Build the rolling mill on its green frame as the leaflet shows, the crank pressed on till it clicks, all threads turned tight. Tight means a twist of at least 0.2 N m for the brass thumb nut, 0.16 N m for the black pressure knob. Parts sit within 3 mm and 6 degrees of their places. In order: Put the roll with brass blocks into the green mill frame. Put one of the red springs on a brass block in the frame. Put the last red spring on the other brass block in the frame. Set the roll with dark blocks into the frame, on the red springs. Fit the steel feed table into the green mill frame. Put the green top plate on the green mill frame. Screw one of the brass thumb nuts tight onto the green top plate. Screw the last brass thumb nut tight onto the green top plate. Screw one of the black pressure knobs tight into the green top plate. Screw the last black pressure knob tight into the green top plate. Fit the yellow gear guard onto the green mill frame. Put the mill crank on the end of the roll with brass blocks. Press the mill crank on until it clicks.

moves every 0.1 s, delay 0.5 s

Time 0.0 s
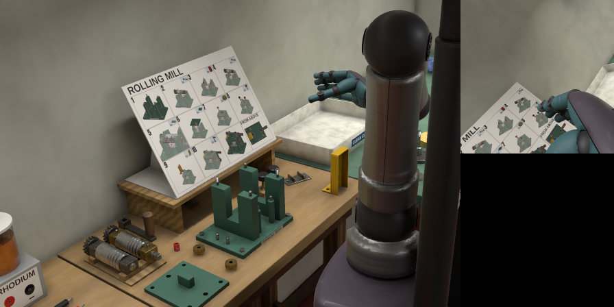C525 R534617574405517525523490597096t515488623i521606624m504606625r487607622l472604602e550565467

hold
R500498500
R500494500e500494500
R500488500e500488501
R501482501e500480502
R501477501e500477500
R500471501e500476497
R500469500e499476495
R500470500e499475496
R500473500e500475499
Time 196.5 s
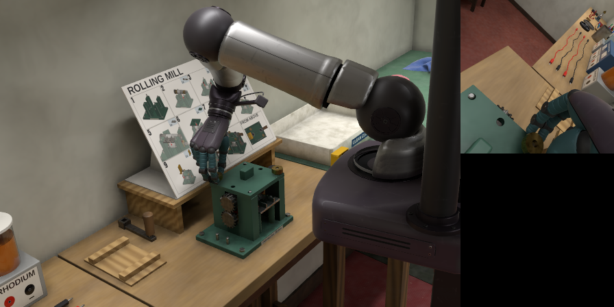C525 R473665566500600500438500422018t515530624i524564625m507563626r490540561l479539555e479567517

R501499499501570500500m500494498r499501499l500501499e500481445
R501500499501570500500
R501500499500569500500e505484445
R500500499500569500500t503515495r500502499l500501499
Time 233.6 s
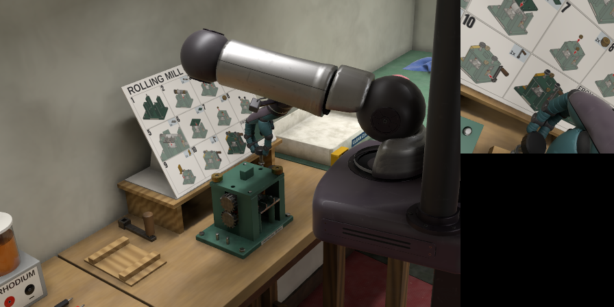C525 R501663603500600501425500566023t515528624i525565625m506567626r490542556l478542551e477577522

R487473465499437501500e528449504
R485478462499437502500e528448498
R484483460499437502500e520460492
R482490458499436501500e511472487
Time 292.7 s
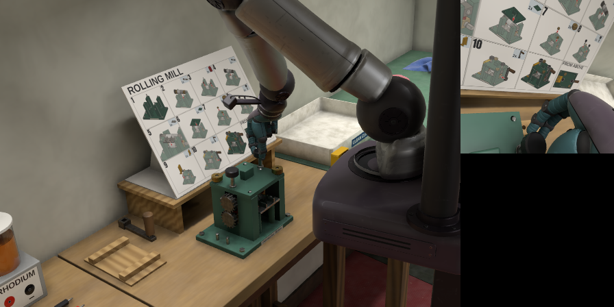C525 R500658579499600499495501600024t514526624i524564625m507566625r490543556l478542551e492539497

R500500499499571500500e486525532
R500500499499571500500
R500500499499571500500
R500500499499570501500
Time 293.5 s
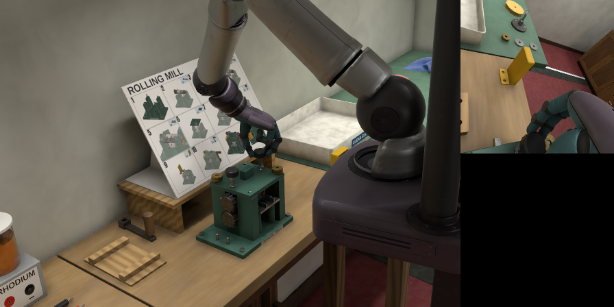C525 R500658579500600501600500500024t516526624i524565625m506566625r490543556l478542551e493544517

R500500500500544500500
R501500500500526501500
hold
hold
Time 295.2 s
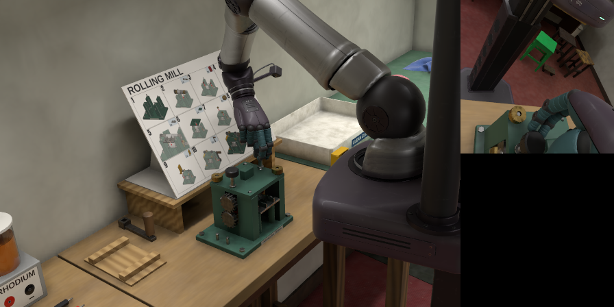C525 R500658580500600500532500405036t516521624i524572625m506572625r490542558l478541552e498553536

R500500499500443500500r500500502
R500499499500435500500r500500502l501500502
R500499499500432500500
R501498499500431500500e497475460
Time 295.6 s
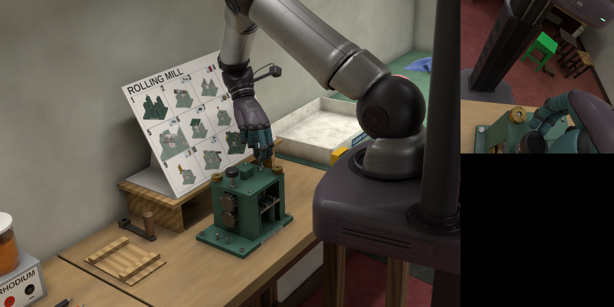C525 R500658579500600500539500408039t515519624i524574625m506574625r490541562l478540556e497553534

R501499499500430499500l500499501
R501499499501430499500
R501499499501430500500e512472465
R501499499501431500500
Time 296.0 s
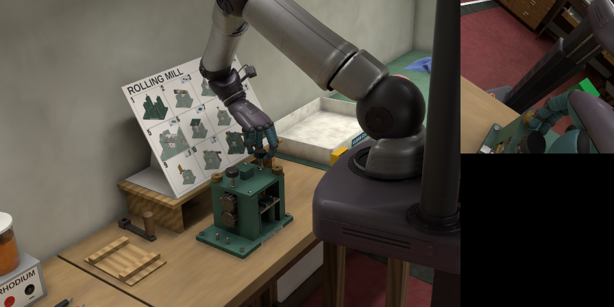C525 R500658579499600500587500451040t515519624i523574625m506574625r490541565l479540559e493549524

R501499499500431500500
R501500499500433500500
R501500498500436500500
R501501497499438501500
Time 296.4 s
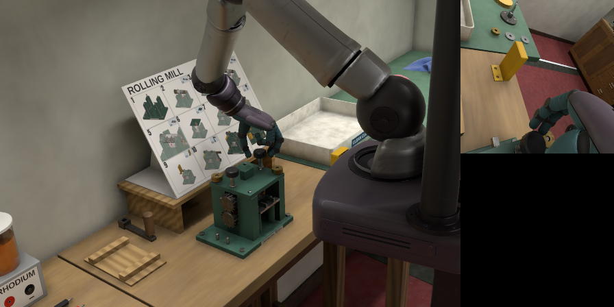C525 R500658579500600500595500532040t515519624i523574625m506574625r490541566l479539560e495539510

R502500496499438501500e473523485
R502499497500437501500e478524505
R502498500501435501500
R502498501501433501500
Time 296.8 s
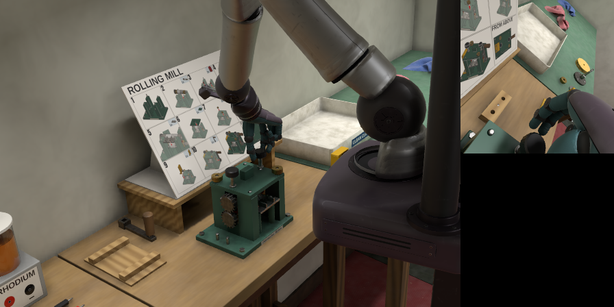C525 R500658580500600500541500591040t515519624i523574625m506574625r490541566l479539560e498534502

R503498501500431501500e505516556
R503499501500431502500
R503499501499431502500
R503499500499431501500
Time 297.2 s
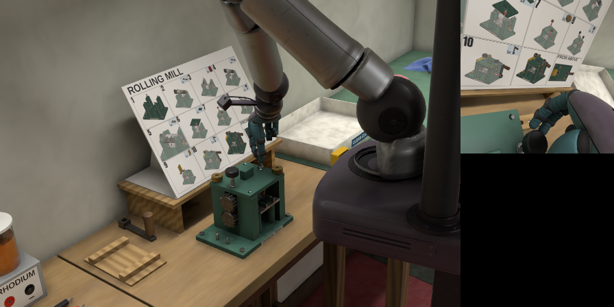C525 R500658579501600499468501595040t515519624i523574625m506574625r490541566l479539560e490541501

R503499500499431501500e506525540
R503499500499431501500
R503499500499431501500
R502499500499431500500
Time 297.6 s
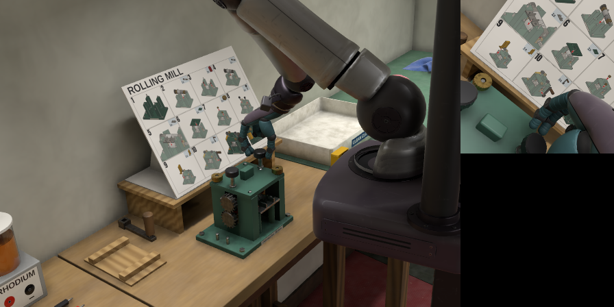C525 R499658579501600500409501540040t515519624i523574625m506574625r490541566l479539560e492547520

R502499500499431500500
R501500500499431500500
R501500500500431500500
R500499500500431500500
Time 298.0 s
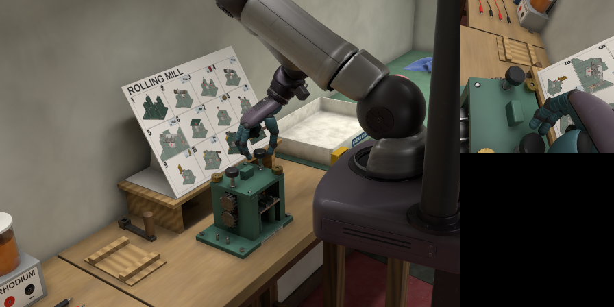C525 R499658579500600500409500459040t515519624i523574625m506574625r490541566l479539560e494555531

R500499499500431500500e476514475
R500499499500435500500
R500500499500444500500
R500499499500457500500
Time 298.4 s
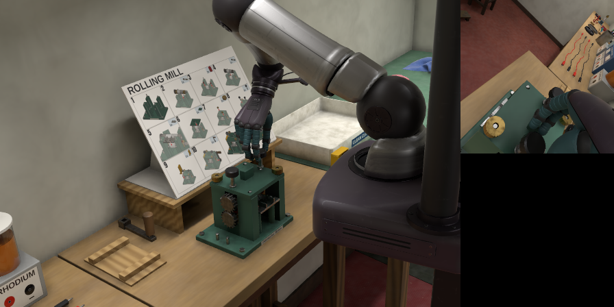C525 R500658579500600500469500405040t515519624i523574625m506574625r490541566l479539560e490562533

R501499500500475499500
R501499500500489499500
hold
hold
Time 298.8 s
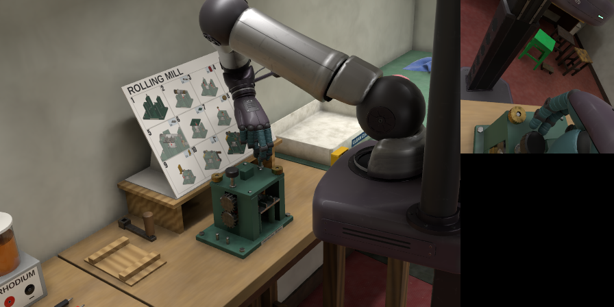C525 R500658579499600500548500412040t515519624i523574625m506574625r490541566l479539560e483564524

hold
Rt500505500i500495500m500495500
hold
Ri500495500m500495500
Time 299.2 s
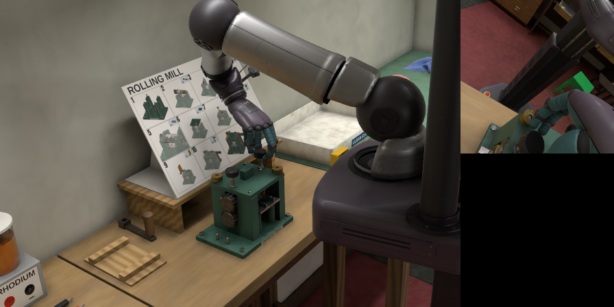C525 R500658579500600500572500430040t515519624i523574625m506574625r490541566l479539560e481564520

Rt500504500i500495500m500494500
Ri500495500m500495500
Rt500504500i500501500m500494500
Rt500502499i500498499m500498499
Rt500507498i499496499m500496498r500500499l500501498
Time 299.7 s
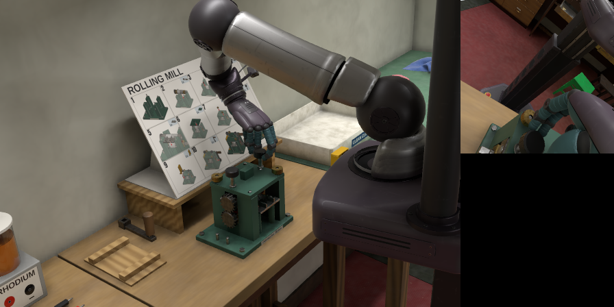C525 R499658579500600500572500430031t515523624i523570625m506570626r490541566l479539560e481564520

Rt500509498i499493499r500500497l501500497
Ri499494499m500495498l501501497
R501499500500505500500t501509498m500494498r500500497l501501497
R501499500500518500500r500500497
R501500500500534500500t501510498l500500498
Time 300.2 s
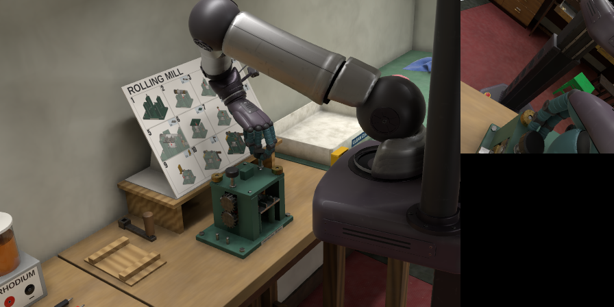C525 R500658579500600500572500430026t515526624i524568625m506566626r490541565l479539560e481564520

R501500500500550501500m499494498r500500497l500500498
R502500500500561501500i499494499l500500498
R502500500500567501500t501511497i499493498r500501497l500501498
R502500500500569500500t501513497m500493497l500501498
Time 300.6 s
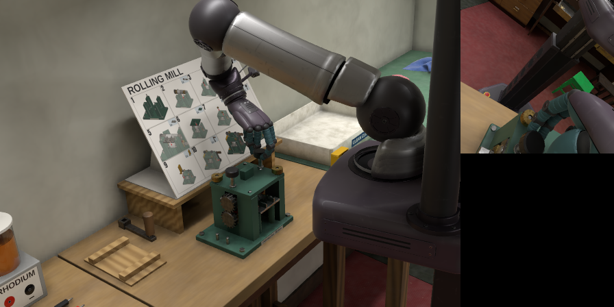C525 R500658579500600500567500425025t515526624i524567626m507566626r490541561l479540556e482565521

R501500500500569500500t502513497i499493498r499501498l500501498
R501499500500569500500r499501498
R501499500500569501500l500501499
R501499499500569501500e504480488
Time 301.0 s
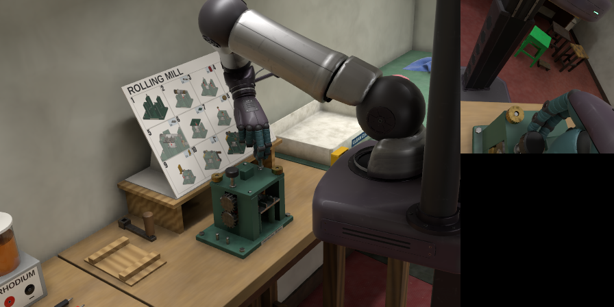C525 R500658579500600500506500400025t515526624i524567626m506566625r490541558l479540553e487565530

R502499499500569500500
R501500499500569500500
R501499499500569500500
R501499499501569500500
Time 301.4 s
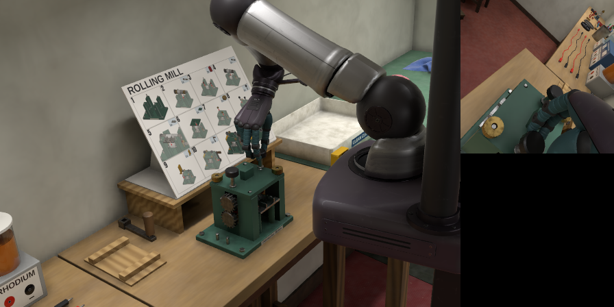C525 R500658580500600500430500428024t515526624i524566625m506565625r490542556l478542551e492559533

R501499498501569500500e489481449
R501500498501569500500
R501500498500569500500e489487440
R500500498500567500500
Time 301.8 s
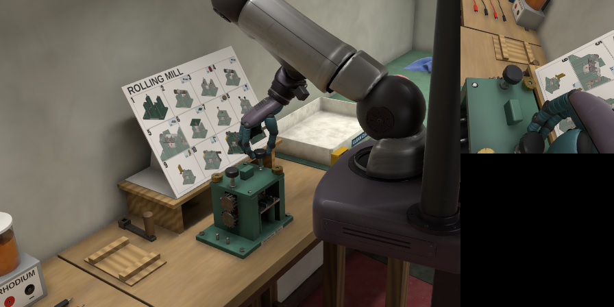C525 R500658580500600499400500504024t515526624i524566625m506565625r490542556l478542551e492551525

R500500498500565499500
R500500498500562499500
R500500500501560499500
R499499500501559499500e527479520
